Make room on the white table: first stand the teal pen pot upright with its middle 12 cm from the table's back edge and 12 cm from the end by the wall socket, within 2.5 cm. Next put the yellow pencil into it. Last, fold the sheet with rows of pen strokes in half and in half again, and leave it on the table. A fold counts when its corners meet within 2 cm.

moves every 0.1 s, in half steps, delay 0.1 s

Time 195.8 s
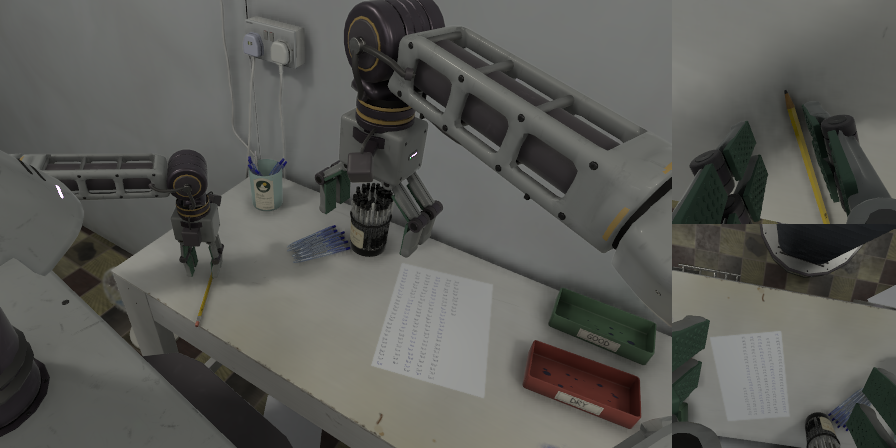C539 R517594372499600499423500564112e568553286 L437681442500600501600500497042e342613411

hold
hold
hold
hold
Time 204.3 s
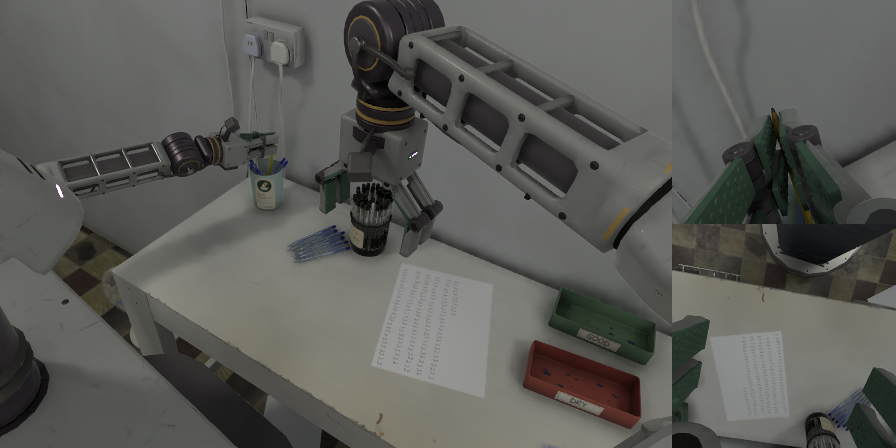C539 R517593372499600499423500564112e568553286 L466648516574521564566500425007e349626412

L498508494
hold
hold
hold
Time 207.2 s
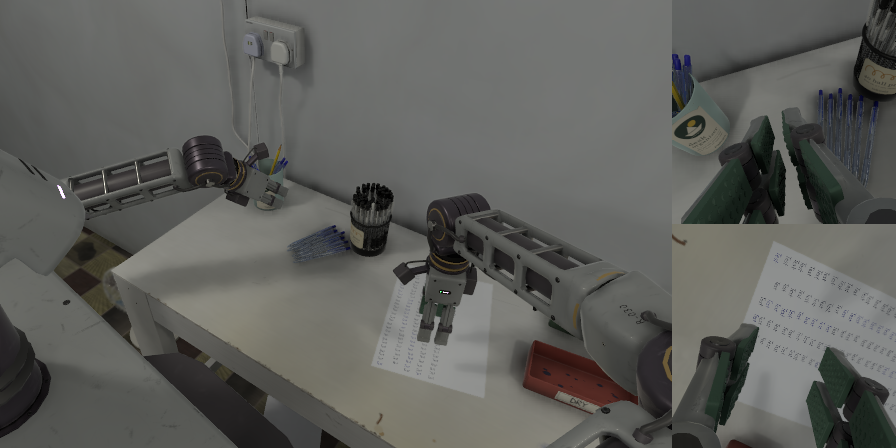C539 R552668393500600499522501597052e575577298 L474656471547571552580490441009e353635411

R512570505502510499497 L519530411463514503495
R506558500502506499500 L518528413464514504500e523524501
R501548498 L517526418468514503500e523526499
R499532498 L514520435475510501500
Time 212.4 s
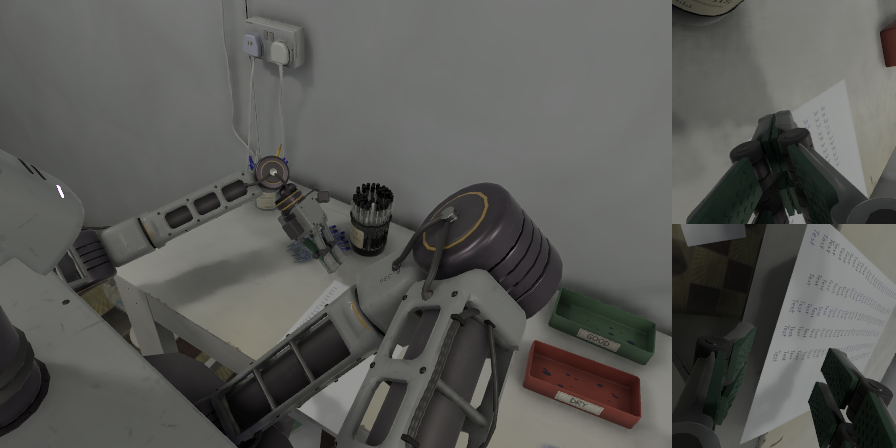C539 R490685363538571559538430560056e539572335 L508677444561569461558427463000e389655412

hold
hold
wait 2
R501496496
hold
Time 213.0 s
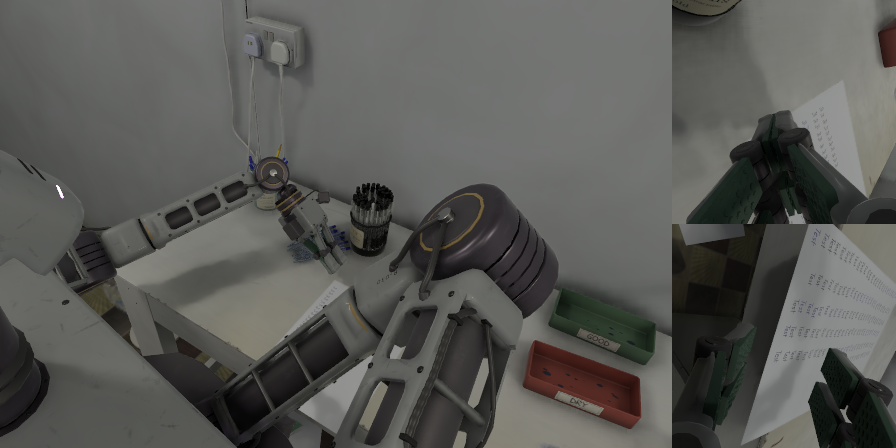C539 R490685362538571559538429560056e539573335 L508677444562568461557427464000e389655412

hold
hold
R502500499500500500497 L500506494
R505502503 L501516489
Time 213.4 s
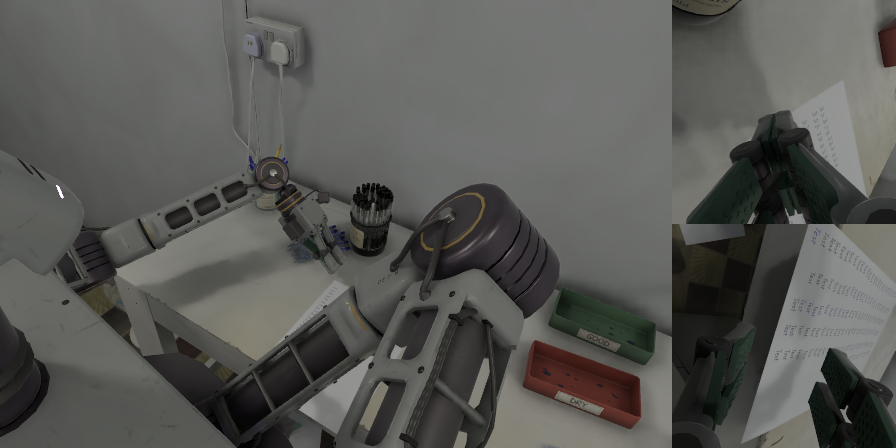C539 R490685362538571559538430560056e539573335 L508677444562568461557427464000e389655412

R507504508502500499497 L501526483502502499500e505514488
R509506510502500499497 L501530483e507516488
R509506510500502500500 L500528487
R510506512 L500520494501500502500
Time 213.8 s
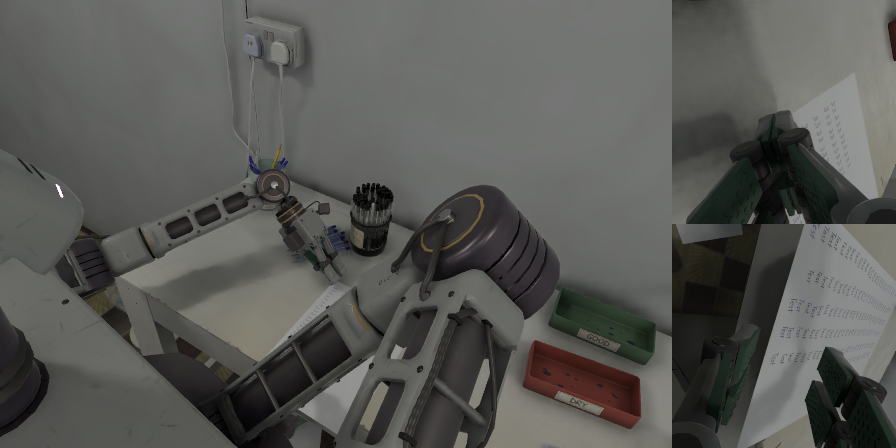C539 R491687365538571560538429559050e539573335 L508684441562568460557427463000e389658410

R509504510 L501512496
R506502505500500500492 L499506496
L499502496
R498498494500500500483
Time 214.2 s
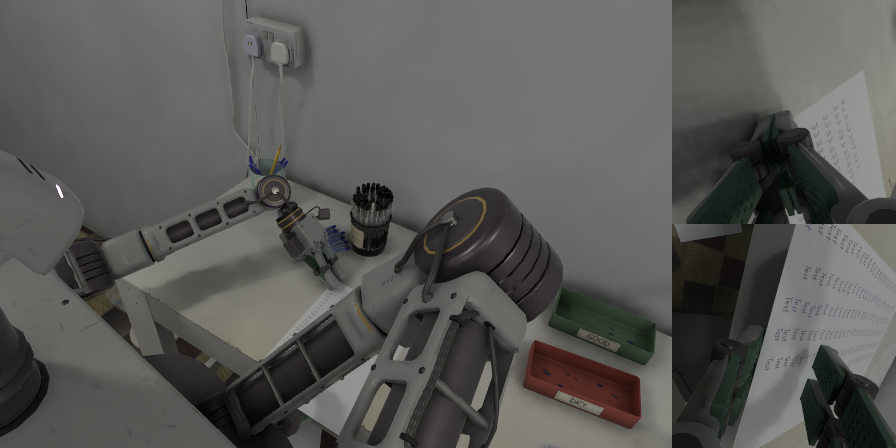C539 R493688367539571559539429559042e540574335 L508687440561568460557427462000e389659409

R495496491
R495496491502500499475
R495496491
R495496491500500500483
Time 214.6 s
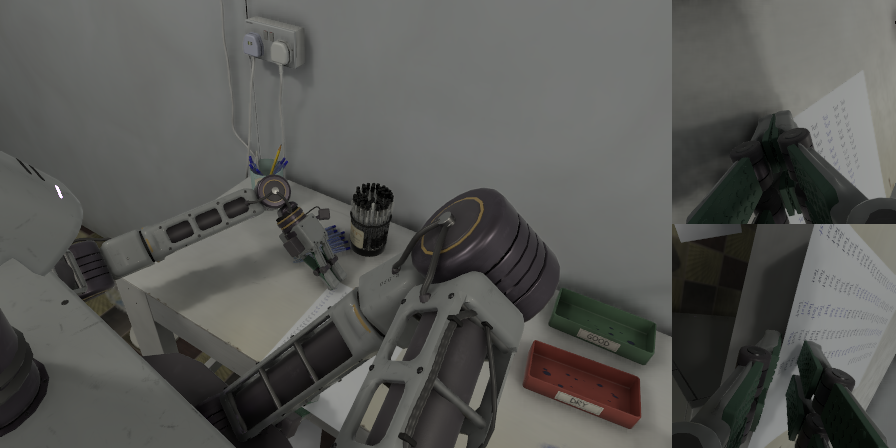C539 R492688365539570560538429559009e539574335 L508687440561568460557427463000e389659409

R496496493
R498496492
hold
hold
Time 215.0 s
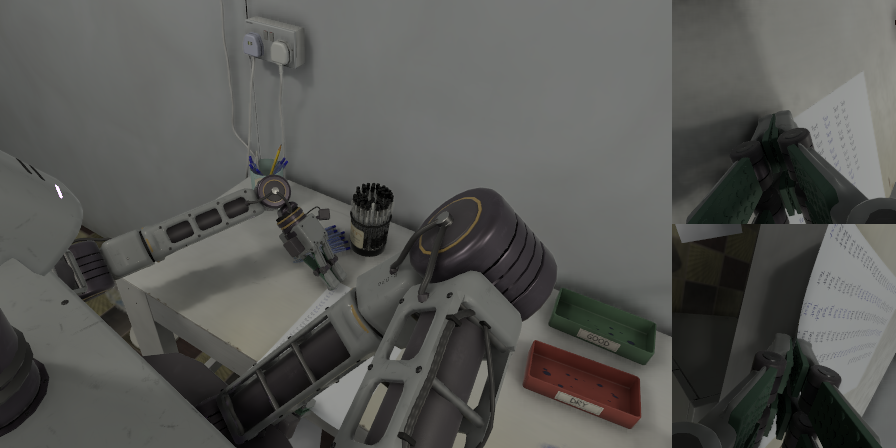C539 R491687365539570560538429559001e539574336 L508687440561568460557427463000e389659409

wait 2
R501490496495500504500
R502480499490500507500
R506466505484500511500
R509454510479500514500
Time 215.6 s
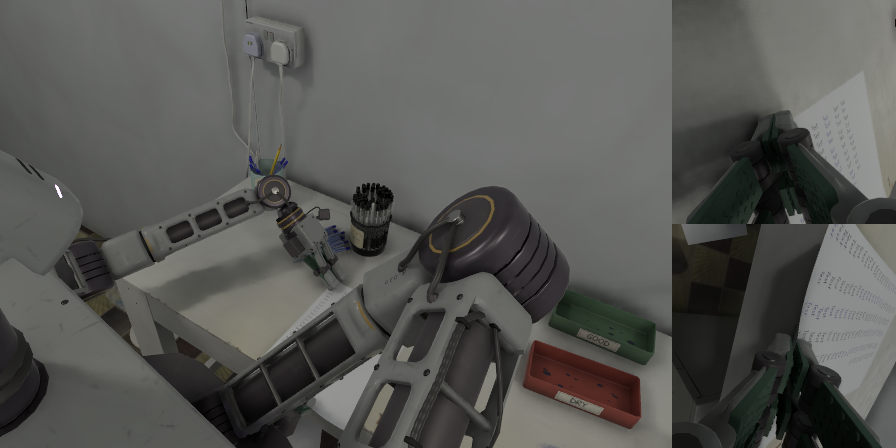C539 R492685365537573557540432561001e541572333 L508687440561568460557427463000e389659409

R513448517474500518500
R515448523472500519500
R519450530474500518500
R522452533474500518500
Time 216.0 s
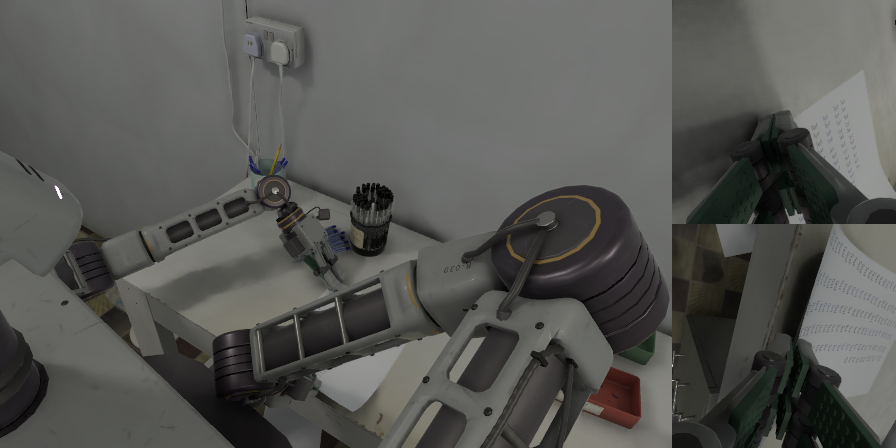C539 R494675369528586542547450573001e553562319 L508687440561568460557427463000e389659409

R523458535474500518500 L498504494
R525462534472500519500 L495504491
R524468532472500519500 L491504484
R521474529474500516500 L485502477
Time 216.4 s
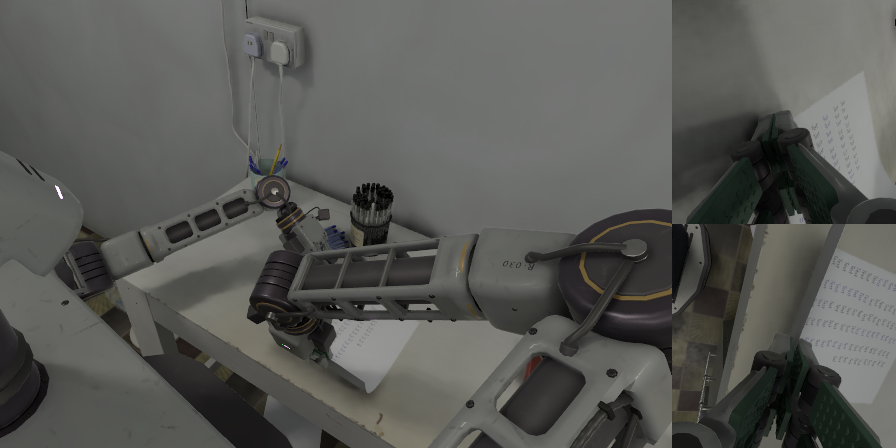C539 R499666377515596523553473581001e561561309 L508687440561568460557427463000e388659409

R521478529474500516500 L484502474
R521484529472500519500 L484502474
R521490529472500519500 L483502472
R521496529474500518500 L484502474
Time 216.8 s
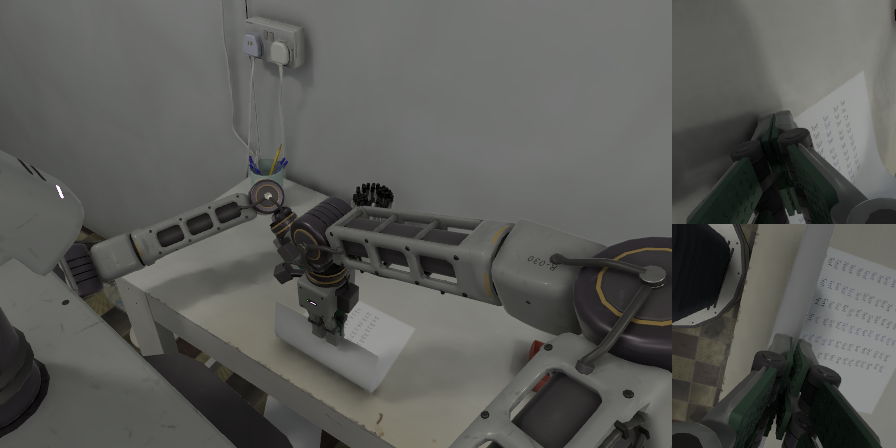C539 R504661384501600502555498584001e564568310 L505687435561568461557427462000e383659407

R524502531474500516500 L483502472
R522508531474500516500e484540538 L484502474
R521514529474502518500 L484502474
R520518525474500518500 L483502472
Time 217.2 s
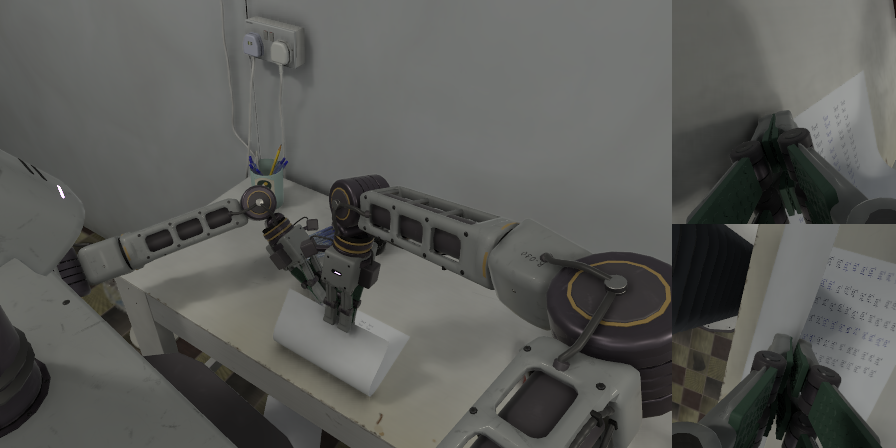C539 R509662392488597481553523582001e562576317 L502687430561569461557427462000e378659406

R518524524474500516500 L483502472
R514530521474500516500 L484502474
R513536517474500516500 L483502472
R512538513475500516500 L484502474
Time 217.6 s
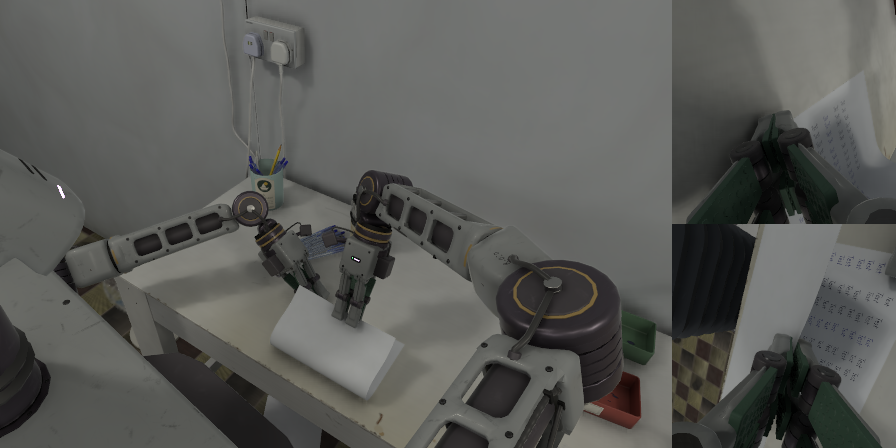C539 R513668398475589461549546574001e557589326 L498687425561569461557427462000e373659404

R509540510479500514500 L485502477e488506489
R507544508483500511500 L487502479
R506544507488500508500 L491502484
R506544507493500504500 L495502489
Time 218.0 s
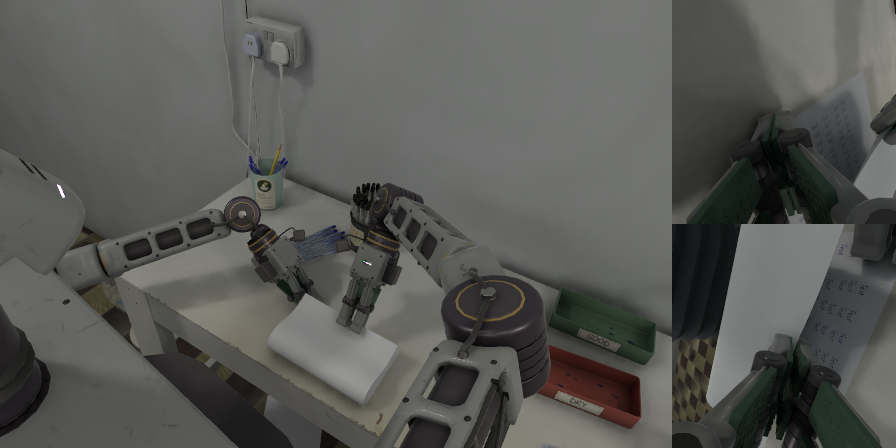C539 R515677401465577447542564565001e547603335 L496687421561568461557427462000e369659402

R506536505 L498502492
R504528501500500500500
R504518499
R501508498
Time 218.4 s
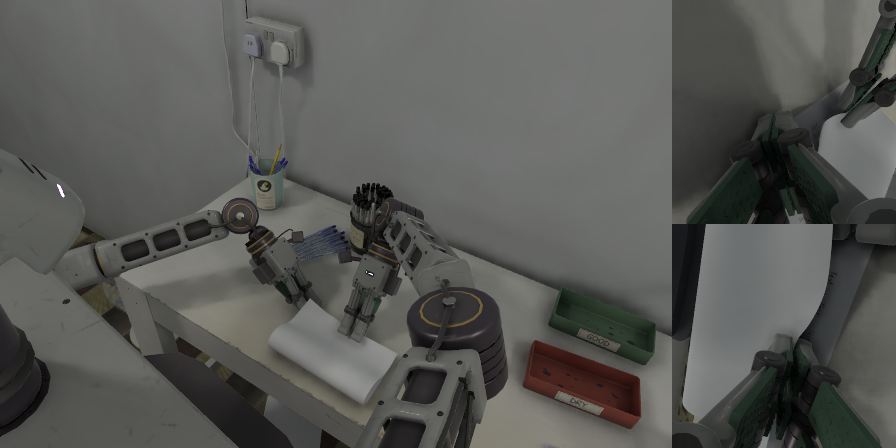C539 R516686403463574444541567562001e540611338 L495687420561568461557427462000e368659402

R499504496 L495500497
L490496501
L478490511501500504500
L463486517504500507500
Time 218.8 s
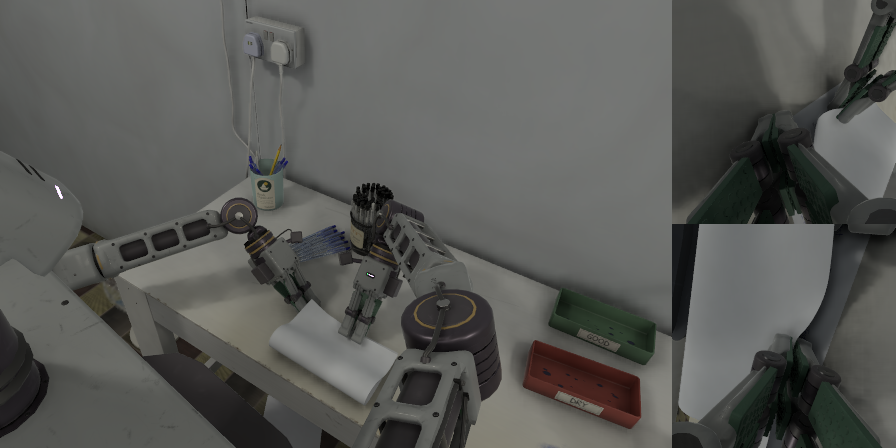C539 R516687403463574444540567562001e539612339 L494687420561569460557427462000e368659402

L448480515508500512500
L439474506511500516500
L441462484514502521500
L446450460516502525500
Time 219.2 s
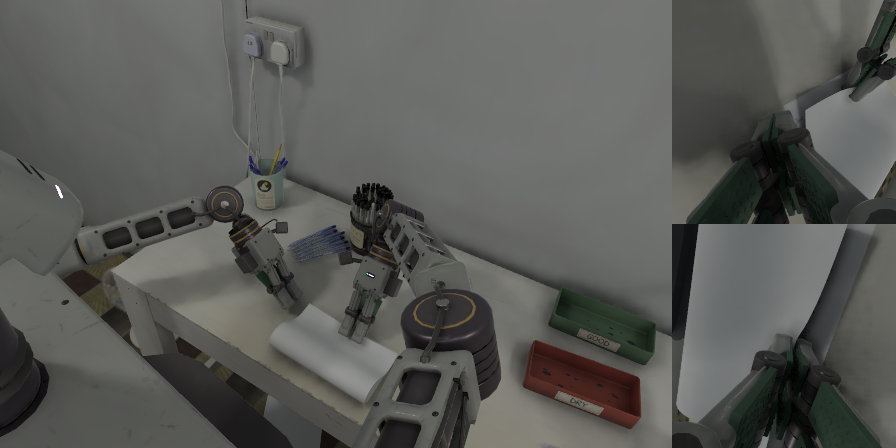C539 R516687403463574444540567562001e539612339 L483683423555576465563435459000e360652404

L462448442517500528500
L482454432519500528520
L511470430519502528500e559518524
L537488428517502528540
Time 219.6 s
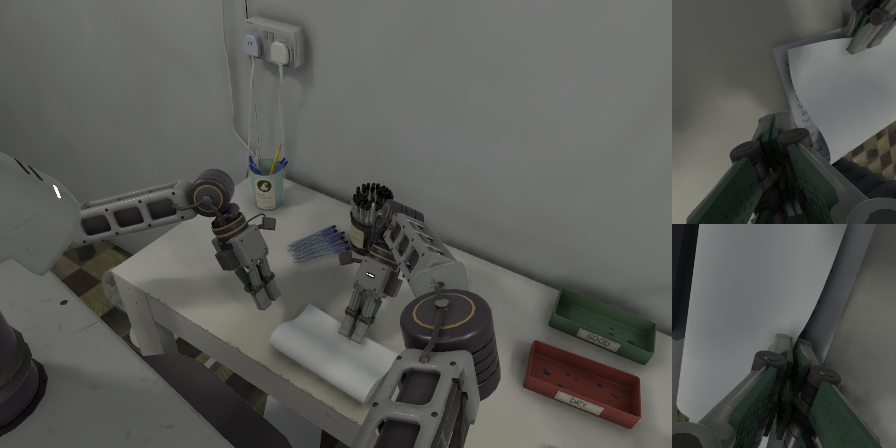C539 R516687403463574444540567562001e539612339 L475673412539589476574454451000e356643408

L556498427517500528540
L561502430518500526540
L561504430518502526540
L559504432516502525540e640524500
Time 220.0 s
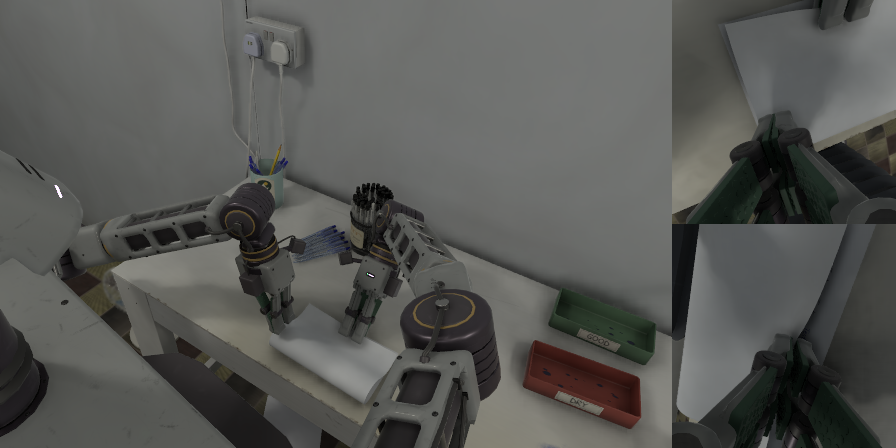C539 R516687403463574444540567562001e539612339 L485672397519597488582478447000e381651413

L553512438514500521540e616508499
L543524448511500517540e586484508
L527536465507500510540e549468517
L513546480503500503540e513466521
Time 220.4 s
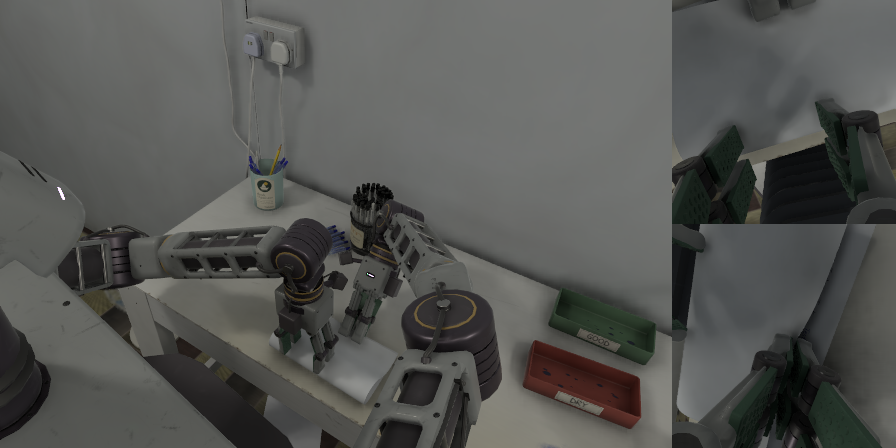C539 R516687403463574444540567562001e539612339 L497676384501600499583498445070e407652414

L503550489500500500524e496472520
L500548494e492476517
L499538496e493486511
L499526496
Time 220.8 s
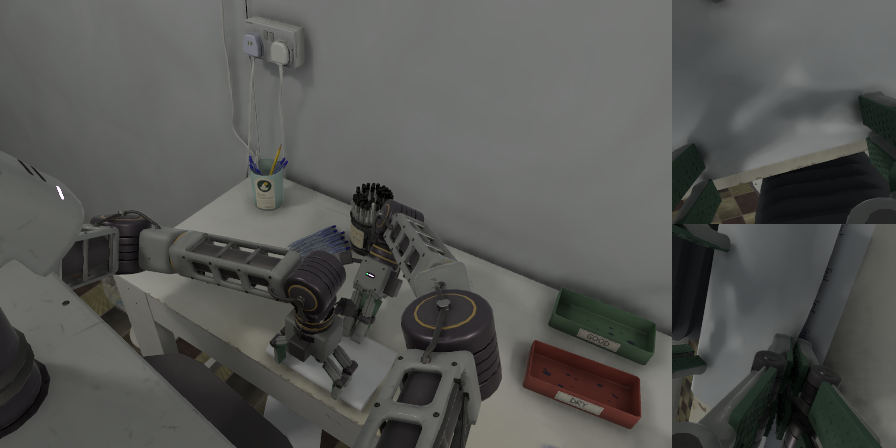C539 R516687403463574444540567562001e539612339 L499687381499600501583501445112e408646418

L499520496
L497518497
L499512498
hold
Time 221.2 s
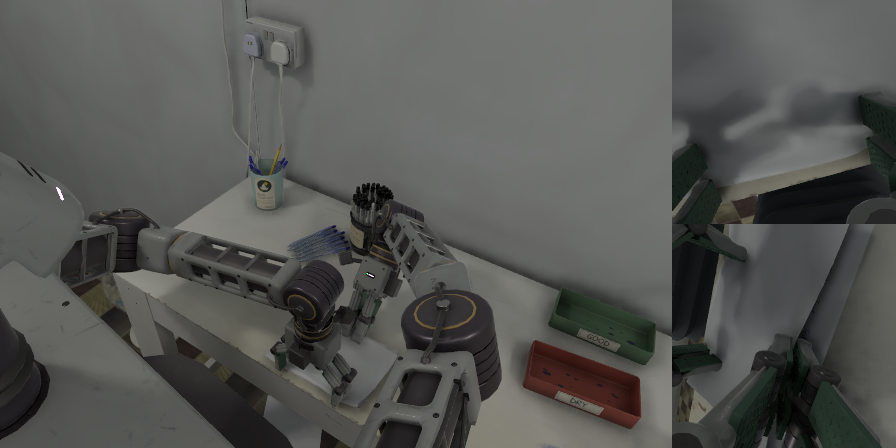C539 R516687403463574444540567562001e539612339 L499691380500600500583500445112e407646419

hold
hold
R499502496501500498510
R501500498503500497515
R502494499507500496500
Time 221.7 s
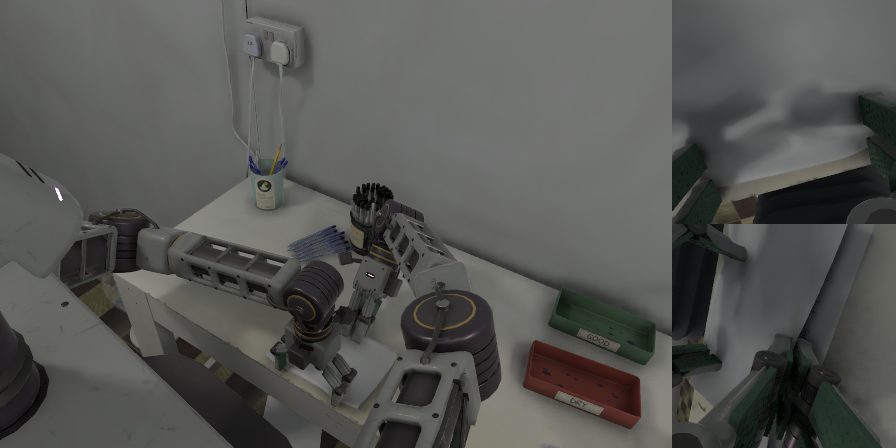C539 R516687403464575444541566563002e540612339 L499691380500600501583500445112e407646419

R504492501510500493500 L497508497
R508486506514500490500 L497498497
R510482512519502488500 L498484499
R508478514523500487500 L494460502498500499500
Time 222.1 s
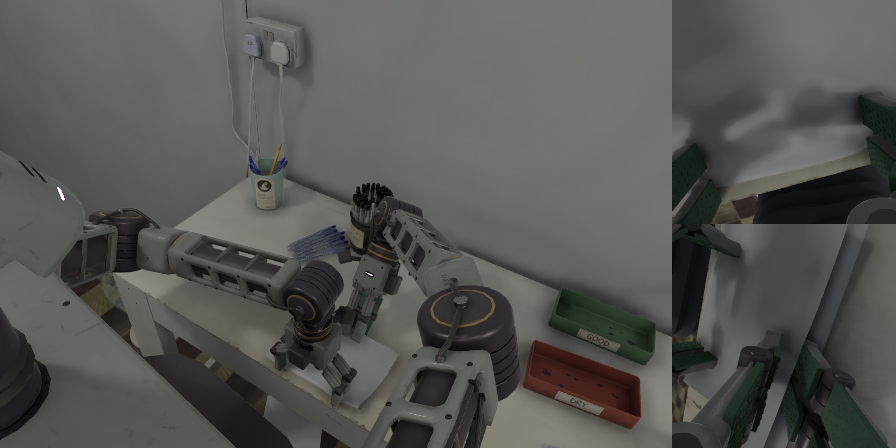C539 R517686404468580450544560567016e544607337 L499691380500600501583500445112e407646419

R510474514526498484500e523452485 L490444509496500495500e495490504
R507470510525496484500 L480448525493500490500e454482514
R506464505519492488500 L468462541489500483493
R499462498514488492500 L462476553485500477500
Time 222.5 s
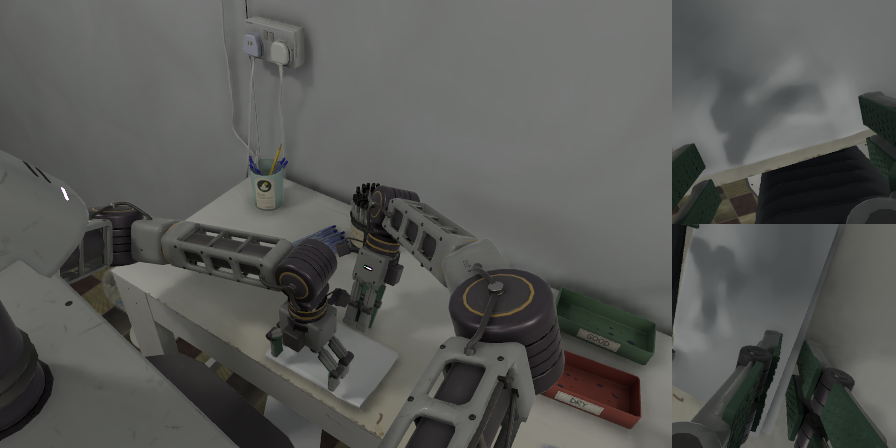C539 R520681407478591465549541577016e550596332 L496682383504600497583495445112e402643421

R496466493511488495500 L458488556484500475463
R487472485510486497500 L457490561484500475500
R484478475510480497500 L457490559482500476500
R478486467512476497500 L456488561482498476462
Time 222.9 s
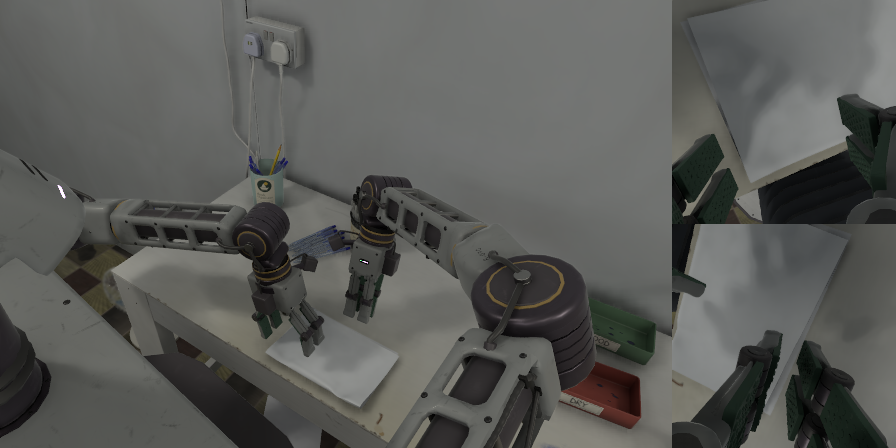C539 R518674407486595473543531585016e554588329 L487678396522596486580473446081e377636421

R473494460514474498500 L454488562482498474500
R467500453515470500500 L453490566481500472460
R467502451514468498500 L452490569481500472464
R467502451514466498500 L452488569481500472473
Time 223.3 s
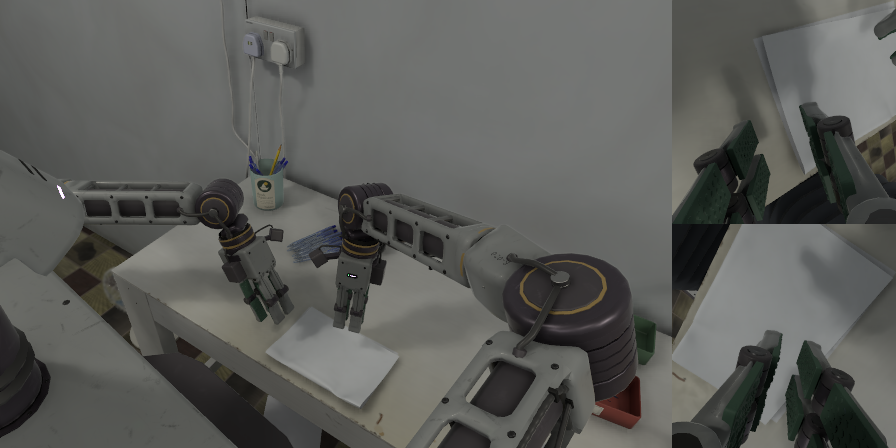C539 R512673398492598481524520595016e559583323 L477676411541587473573451452027e353625415

R465500454514466498500e513480480 L454488564482500474500
R465500452515468500500e511478480 L460490556484500475500
R465502452515468500500e513484480 L470490540490500482500
R468508455514470498500 L482492522495500489500
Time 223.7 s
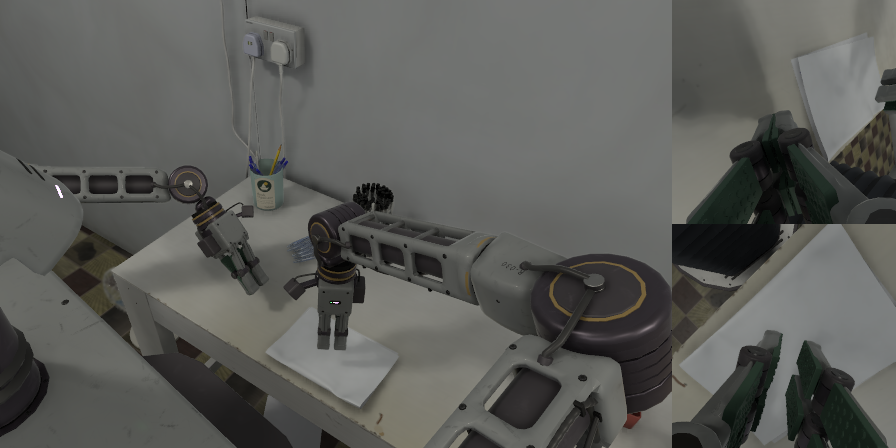C539 R505673388498600491499509600016e562578317 L467674426558573462561431460000e342614410

R475518464510476499500 L493496506496500495500
R481530472506484500500 L500498500
R490542482502492499500
R495546491
